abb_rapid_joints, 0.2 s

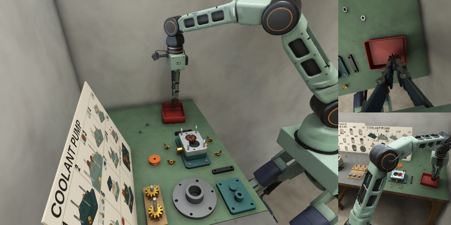R joints 24 35 -23 72 13 75 -46, 479 -355 110, 0 0 -100, -1 -100 0, 9. Torso joints 243. Base. Camera 687 426 522, -19 -82 -54, -97 23 -2
MoveAbsJ [24.4,34.7,-22.6,72.3,12.9,75.3,-46.1], vmax, fine, tool0;
g_MoveTo 8.7;
Set_torso [242.7];
Set_base [0.0,0.0,0.0];

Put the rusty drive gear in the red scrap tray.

MoveAbsJ [24.5,35.7,-22.1,75.5,13.2,71.1,-46.6], vmax, fine, tool0;
g_MoveTo 0.1;
Set_base [-0.1,0.0,0.0];
